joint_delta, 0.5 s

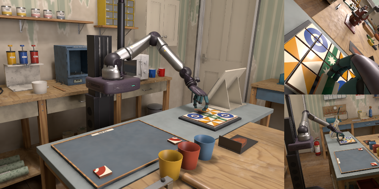R joints -82 65 -56 99 36 13 24, 528 298 909, 11 -14 -98, 99 -1 12, 42, tips 16 18 124, 24 75 125, 7 75 125, -10 43 56, -22 42 51. Torso joints 738. Base. Camera 1239 -850 1311, -71 66 -24, 68 73 3

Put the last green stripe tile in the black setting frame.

R505515512499504490503485t499512498i500494499m500494499r500500500l501500501
